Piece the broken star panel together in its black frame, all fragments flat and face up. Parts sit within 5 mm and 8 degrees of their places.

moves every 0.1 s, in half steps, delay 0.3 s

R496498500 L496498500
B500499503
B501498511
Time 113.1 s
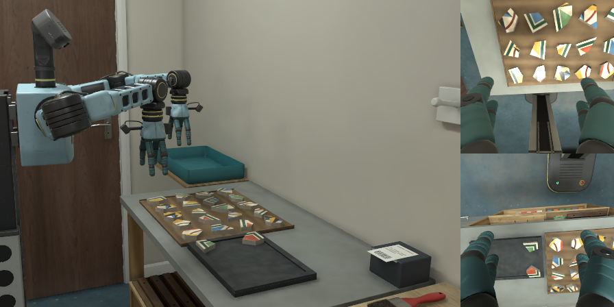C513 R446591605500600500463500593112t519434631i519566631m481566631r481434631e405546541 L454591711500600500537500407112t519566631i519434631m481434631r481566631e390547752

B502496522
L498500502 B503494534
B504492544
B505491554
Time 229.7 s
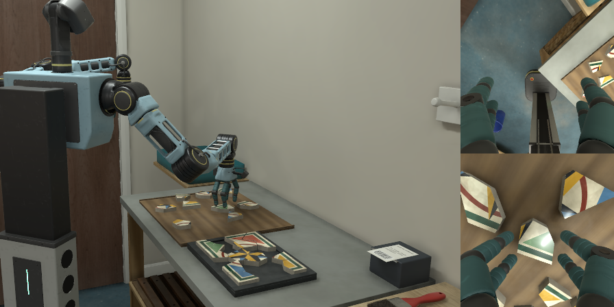C513 R498649705500600499453499412061t518461631i519538631m481538631r481462631e470597634 L392580768500600500594500467112t519566631i519434631m481434631r481566631e319535747

R498512498500498500500t500495500i500505500m500506500r500494500
R498526496
R498530496
R498524496m500502500
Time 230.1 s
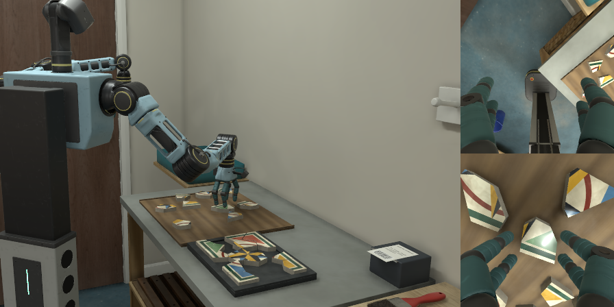C513 R499649706500600500453500412061t518461631i519538631m481538631r481462631e470596634 L392579768500600500594500467112t519566631i519434631m481434631r481566631e319535747

R498514498
hold
hold
hold
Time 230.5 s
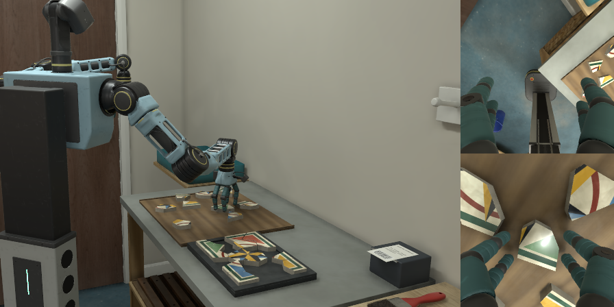C513 R499653706499600500454500411070t518457631i519543631m481543631r481457631e470597634 L392580768500600500594500467112t519566631i519434631m481434631r481566631e319535747

Rt500506500i500494500m500494500r500507500
Rt500512500i500488500m500488500r500513500
Rt500512500m500488500
Rt500512500i500488500m500488500r500512500
Rt501500500i500499500m500496500r500504500
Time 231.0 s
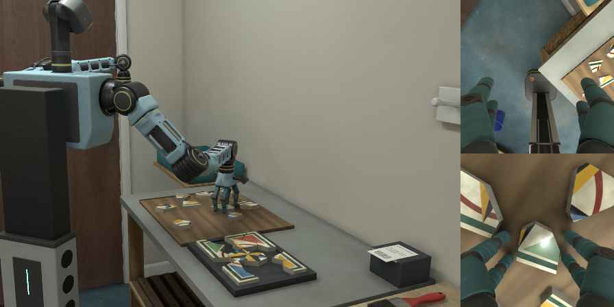C513 R499654706500600500454500411069t518458631i519542631m481542631r481458631e470597635 L392580768500600500594500467112t519566631i519434631m481434631r481566631e319535747

Rt500501499i500495499m500491499r500509499
Rt500504498i500490497m500483497r500516497
Rt500507498i500487497m500481497r500519497
Ri500489498
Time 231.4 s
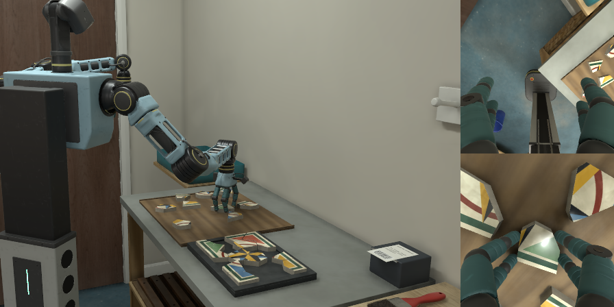C513 R499654706499600500454500411044t519470631i519530631m481537631r481463631e470597634 L392580768500600500594500467112t519566631i519434631m481434631r481566631e319535747

Ri500491498
R498494498
R498480498
R498464496
R496456484
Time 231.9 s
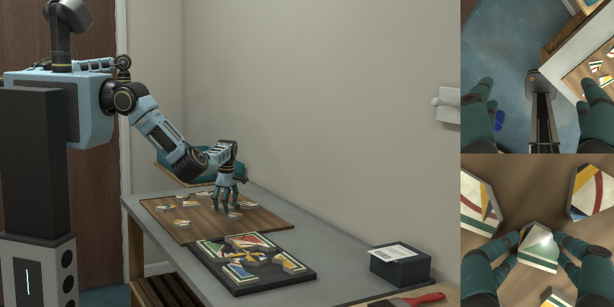C513 R499654706499600500454500411041t519471630i519528630m481536631r481464631e470597634 L392580768500600500594500467112t519566631i519434631m481434631r481566631e319535747

R496458466500502498500
R496468430500504500500e497490438
R496480396500506500500e485488409
R496490364500508500500e470486385
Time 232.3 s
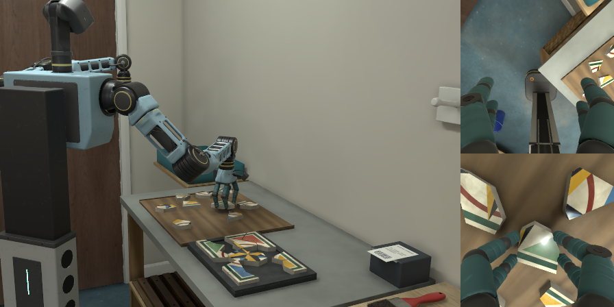C513 R499650705500600500454500411041t519471630i519528630m481536631r481464631e471596633 L392580768500600500594500467112t519566631i519434631m481434631r481566631e319535747

R496494343498510500500e453482373
R494498334498512500500e435480373
R496498329498516500500e417478381
R496500327498516500500e407476392
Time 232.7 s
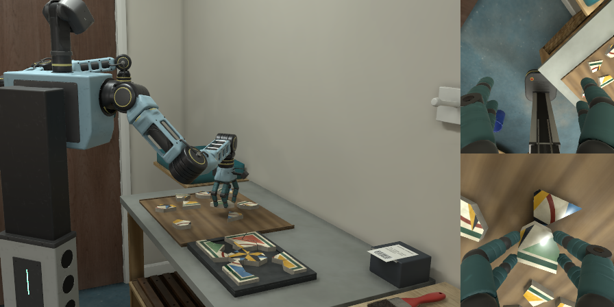C513 R498646691500600501451501413041t519471630i519528630m481536631r481464631e468594619 L392580768500600500594500467112t519566631i519434631m481434631r481566631e319535747

R495498325498516500500
R495500325496516500500
R496502327496514498500e392484440
R495506339498512498500e397494462
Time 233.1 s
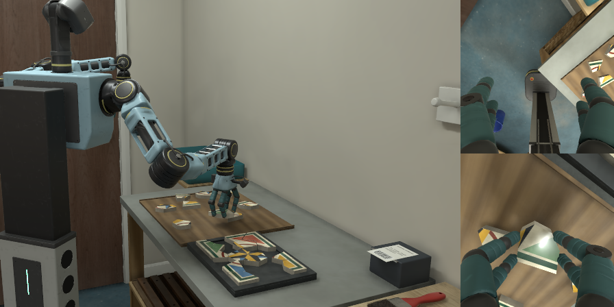C513 R498646663500600501444501417041t519471630i519528630m481536631r481464631e455591598 L392579768500600500594500467112t519566631i519434631m481434631r481566631e319535747

R495510356498510500500e406512485
R495510390e433508494
R495510424498504500500e460506499
R495508458
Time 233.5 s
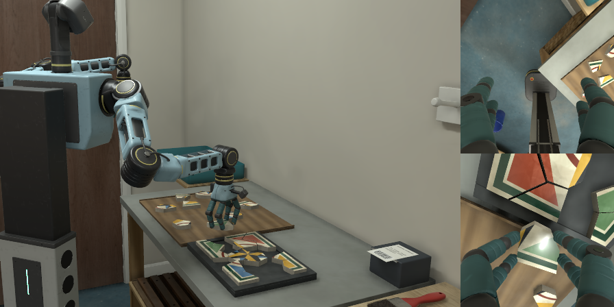C513 R497646634500600501438501422041t519471630i519528630m481536631r481464631e437587586 L392580768500600500594500467112t519566631i519434631m481434631r481566631e319535747

hold
hold
hold
hold
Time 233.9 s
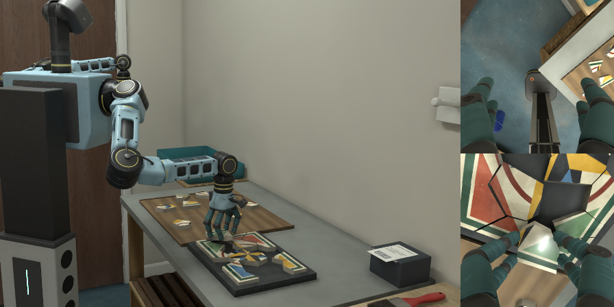C513 R497648619500600501435501424041t519471630i519528630m481536631r481464631e428588585 L392580768500600500594500467112t519566631i519434631m481434631r481566631e319535747

R500500498493502511500
R504500498488502520500
R504504498488502520500
R504506500
R502506502
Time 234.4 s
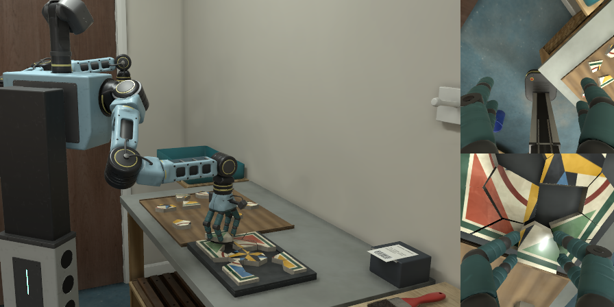C513 R497648618499600499435499424041t519471630i519528630m481536631r481464631e428588585 L392579768500600500594500467112t519566631i519434631m481434631r481566631e319535747

R504502504
Rt500504500m500482497
hold
R500496500
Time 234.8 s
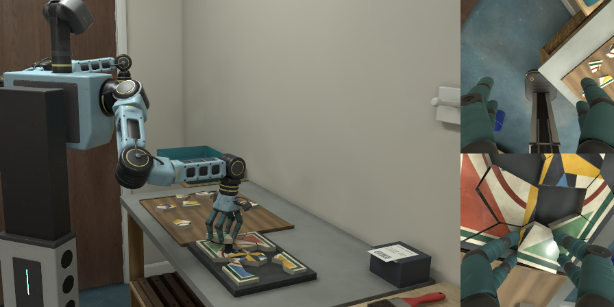C513 R498649618490599494435489425041t519471630i519528630m481536631r481464631e435588586 L392580768500600500594500467112t519566631i519434631m481434631r481566631e319535747

R496494496502500498500
R491492495507500489500
R489494493512500480500
R491496495510500481500
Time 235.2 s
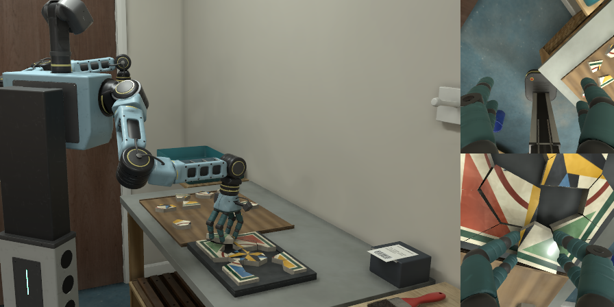C513 R498649619490599494435489425041t519471630i519528630m481536631r481464631e436588587 L392580768500600500594500467112t519566631i519434631m481434631r481566631e319535747

hold
hold
hold
hold
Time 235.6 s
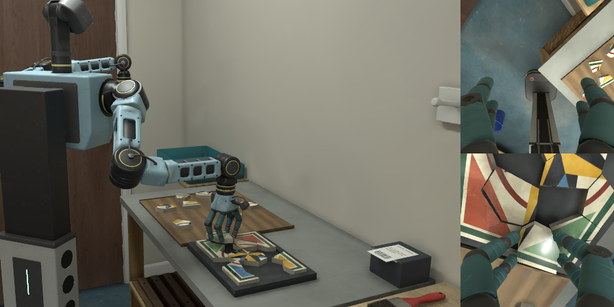C513 R497648618498600499434498425041t519471630i519528630m481536631r481464631e429588585 L392579768500600500594500467112t519566631i519434631m481434631r481566631e319535747

hold
R494498499
R494502501500498500500
R494506501
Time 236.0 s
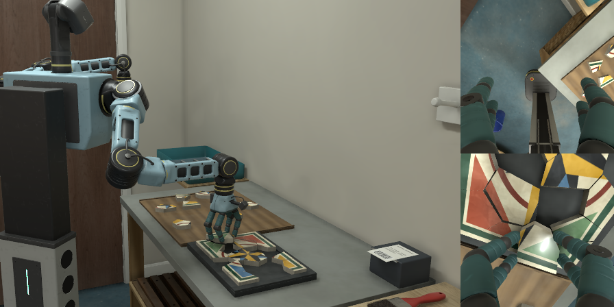C513 R498649618500600500434500425041t519471630i519528630m481536631r481464631e428588585 L392580768500600500594500467112t519566631i519434631m481434631r481566631e319535747

R498508500
R500506498
R500504496
R499502494
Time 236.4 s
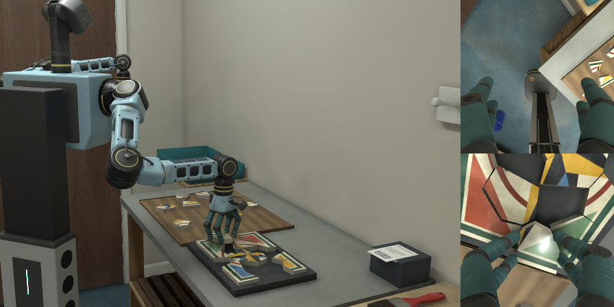C513 R497649619500600500435500424041t519471630i519528630m481536631r481464631e428588585 L392579768500600500594500467112t519566631i519434631m481434631r481566631e319535747

R498500496
hold
hold
Rt500502500i500496499m500491499r500510499
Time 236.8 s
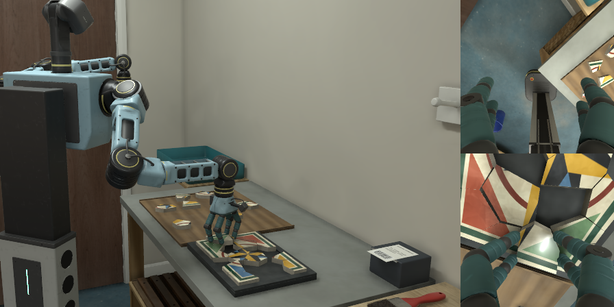C513 R497650618500600500435500424041t519471630i519528630m481536631r481464631e428588585 L392580768500600500594500467112t519566631i519434631m481434631r481566631e319535747

Rt500499500i500499500m500499500r500499500
R498496498t500498500i500502500m500502500r500498500
Rt500496500i500504500m500504500r500496500
Rt500491500i500511500m500507500r500494500
Rr500495500
Rm500501500r500500499
Rm500498500r500503500
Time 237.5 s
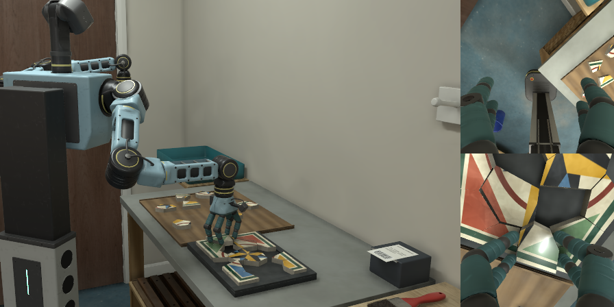C513 R497650618500600500435500424045t519469630i519530630m481538631r481461631e428588585 L392580768500600500594500467112t519566631i519434631m481434631r481566631e319535747

Rt500499501m500497500r500503500
R498496498
R497492506
R494486521
